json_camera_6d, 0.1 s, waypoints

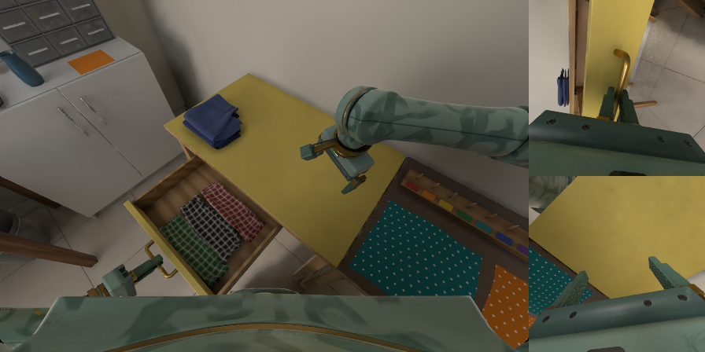R 172 -15 497, 7 38 92, -45 -81 37, 108. L -310 247 571, 59 -36 73, -28 75 60, 11. Base. Head 0 58. Camera 1306, 0 -53 -85
{"right": {"position": [0.172, -0.015, 0.497], "rotation": [-0.888, 0.443, -0.119, -0.454, -0.811, 0.368], "gripper": 0.108}, "left": {"position": [-0.310, 0.247, 0.571], "rotation": [0.756, 0.559, -0.340, -0.284, 0.749, 0.599], "gripper": 0.011}, "base": [0.000, 0.000, 0.000], "head": [-0.001, 1.011]}

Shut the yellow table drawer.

{"right": {"position": [0.172, -0.014, 0.496], "rotation": [-0.888, 0.443, -0.120, -0.454, -0.812, 0.367], "gripper": 0.108}, "left": {"position": [-0.307, 0.244, 0.572], "rotation": [0.754, 0.565, -0.335, -0.289, 0.744, 0.603], "gripper": 0.000}, "base": [0.000, 0.000, 0.000], "head": [-0.005, 1.011]}
